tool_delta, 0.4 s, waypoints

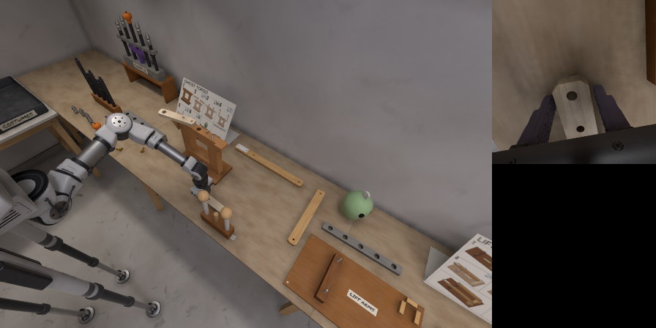R -173 1036 578, 0 100 0, 61 0 79, 50. Base. Camera 1050, 4 79 61, 100 -5 0

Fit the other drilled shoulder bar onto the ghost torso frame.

R500500499500500501462 B500500500
